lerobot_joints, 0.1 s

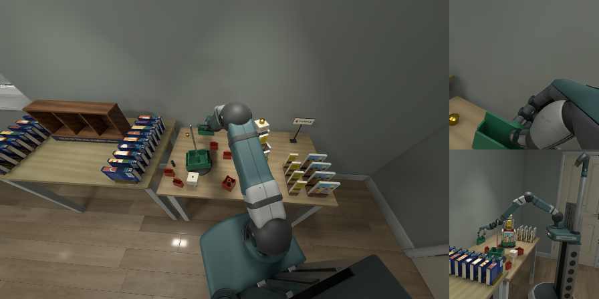R joints 1 54 85 -13 29, 792 20 177, 34 28 -90, 89 -39 21, 5, tips 15 36 124, 22 57 125, 4 56 125. Torso joints 646. Base. Head -19 50. Camera 13 148 873, 60 -21 -77, -32 -95 0
{"j1.pos": 0.7, "j2.pos": 53.9, "j3.pos": 85.4, "j4.pos": -13.4, "j5.pos": 28.5, "grip.pos": 5, "thumb_x.pos": 15.1, "thumb_y.pos": 36.0, "thumb_z.pos": 124.2, "index_x.pos": 21.6, "index_y.pos": 56.5, "index_z.pos": 125.2, "middle_x.pos": 3.7, "middle_y.pos": 55.9, "middle_z.pos": 125.3, "t1.pos": 645.7, "forward.pos": 0.0, "left.pos": 0.0, "turn_left.pos": 0.0, "pan.pos": -18.7, "tilt.pos": 50.3}

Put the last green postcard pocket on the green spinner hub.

{"j1.pos": 1.8, "j2.pos": 44.4, "j3.pos": 101.1, "j4.pos": -19.0, "j5.pos": 28.3, "grip.pos": 0, "thumb_x.pos": 16.2, "thumb_y.pos": 48.7, "thumb_z.pos": 119.9, "index_x.pos": 20.9, "index_y.pos": 48.2, "index_z.pos": 122.2, "middle_x.pos": 4.1, "middle_y.pos": 51.8, "middle_z.pos": 123.4, "t1.pos": 645.6, "forward.pos": -0.1, "left.pos": 0.0, "turn_left.pos": 0.0, "pan.pos": -18.8, "tilt.pos": 50.3}
